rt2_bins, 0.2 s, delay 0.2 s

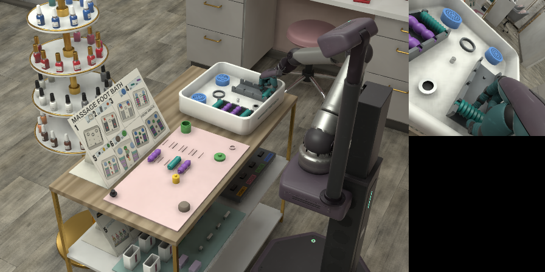R 434 -350 59, 0 -1 -100, 100 -2 0, 10, tips 15 30 124, 15 65 125, 7 45 63, -10 43 56, -22 42 51. Base. Camera -449 1700 1474, 41 -69 -60, -86 -51 0

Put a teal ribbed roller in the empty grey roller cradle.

0 128 128 129 128 128 128 221 127 122 129 127 135 129 128 128 128 128 128 128 128 128 128 128 128 128
